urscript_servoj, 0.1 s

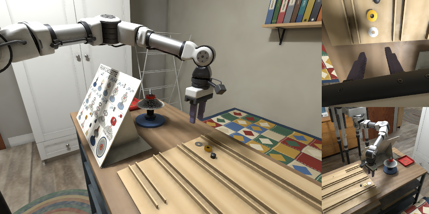R joints -21 101 105 84 76 77 -158, 786 -194 114, -1 -1 -100, -99 -13 1, 41. Torso joints 687. Base. Camera 345 -548 377, 56 74 -38, 80 -60 3
servoj([-0.3698, 1.7710, 1.8246, 1.4730, 1.3299, 1.3426, -2.7512])
rq_move(161)
set_torso([0.687])
set_base([0.000, 0.000, 0.0000])

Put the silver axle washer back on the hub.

servoj([-0.3127, 1.7101, 1.8613, 1.4262, 1.3771, 1.3012, -2.7685])
